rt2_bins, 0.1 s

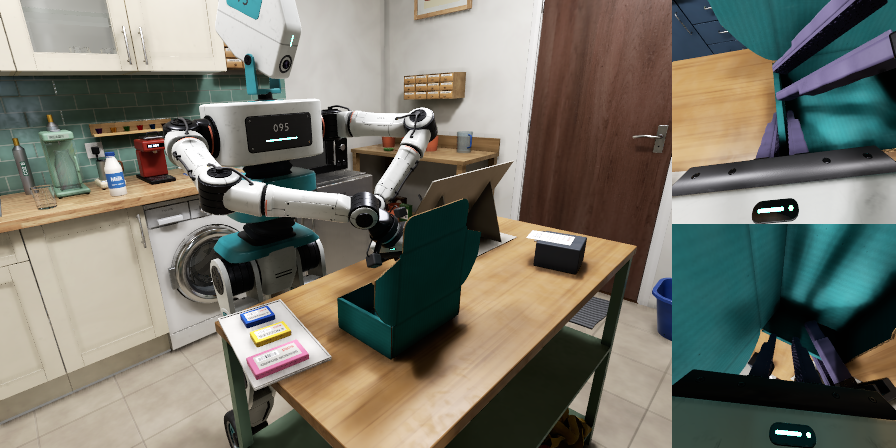R 594 134 87, 22 66 -72, -93 -7 -35, 29. L 560 144 26, 71 5 -70, 8 -100 0, 12. Base. Camera 1118 -525 504, -77 55 -32, 59 80 -4

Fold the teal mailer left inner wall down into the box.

0 128 128 128 128 128 128 195 128 130 127 128 128 128 232 128 128 128
